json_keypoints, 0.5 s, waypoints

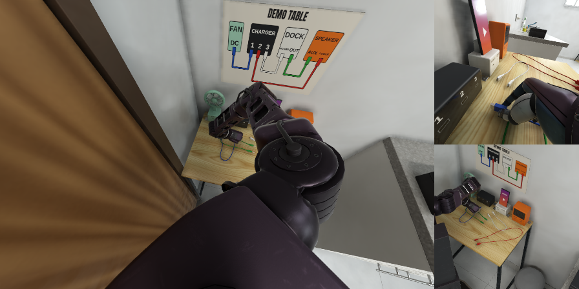R 360 -439 869, 27 -45 -85, -89 -45 -4, 0, tips 12 32 104, 13 48 106, 5 37 54, -8 33 49, -18 34 44. Base. Head -42 60. Camera 100 -48 1560, 37 -33 -87, -67 -74 0
{"arm": {"points": [328.1, -385.6, 971.7, 369.0, -434.5, 869.6, 351.2, -443.6, 868.7], "thumb": [12.4, 32.2, 104.4], "index": [13.3, 47.7, 106.1], "middle": [5.4, 36.7, 54.1], "ring": [-8.1, 33.5, 48.8], "little": [-18.0, 33.8, 43.8]}, "base": [0.0, 0.0, 0.000], "head": [-0.741, 1.052]}

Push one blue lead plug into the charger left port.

{"arm": {"points": [319.3, -420.2, 1020.9, 374.0, -428.5, 914.0, 356.3, -434.9, 907.3], "thumb": [15.5, 51.3, 96.9], "index": [17.3, 28.6, 97.6], "middle": [5.4, 37.7, 53.1], "ring": [-8.2, 34.5, 47.9], "little": [-18.0, 34.8, 42.9]}, "head": [-0.739, 1.051]}
